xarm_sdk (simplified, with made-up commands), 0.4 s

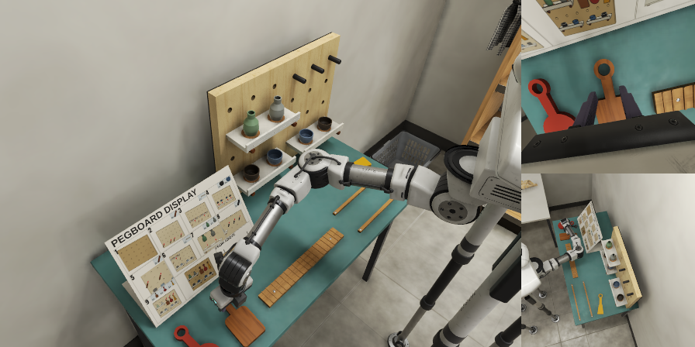R 687 348 789, 17 -5 -98, -32 -95 0, 40. Base. Camera 371 755 1801, 34 -63 -70, -88 -48 1
arm.set_servo_cartesian([686.6, 348.3, 789.3, -179.8, -10.1, -18.9])
arm.set_gripper_position(308)
base.move(0.0, 0.0, 0.0)

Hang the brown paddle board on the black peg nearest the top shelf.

arm.set_servo_cartesian([684.5, 349.9, 757.1, -179.9, -10.1, -18.9])
base.move(-0.2, -0.2, 0.0)
